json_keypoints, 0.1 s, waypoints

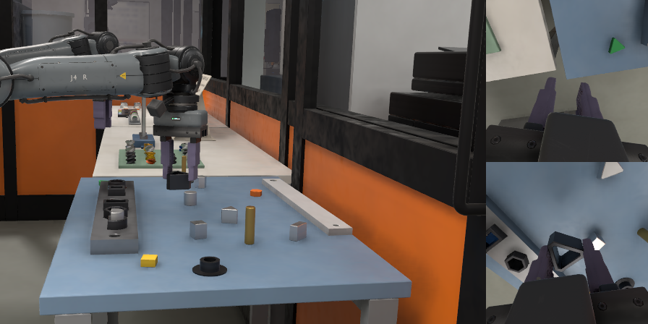R 403 -152 113, 1 -1 -100, 82 -57 1, 41. L 330 375 151, 0 0 -100, -52 -86 0, 30. Base. Camera 100 -1255 333, 36 92 -17, 93 -36 3
{"right": {"points": [402.2, -150.6, 232.6, 377.8, -134.1, 112.3, 428.0, -168.9, 112.9]}, "left": {"points": [329.1, 374.9, 271.0, 316.6, 353.9, 150.9, 342.4, 396.8, 151.1]}, "base": [0.0, 0.0, 0.000]}

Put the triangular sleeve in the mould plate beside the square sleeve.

{"right": {"points": [371.9, -103.0, 231.6, 350.1, -91.6, 111.5, 394.8, -114.0, 111.7]}, "left": {"points": [329.9, 375.4, 271.1, 316.6, 353.9, 151.1, 342.9, 396.5, 151.0]}, "base": [-0.1, 0.3, 0.000]}
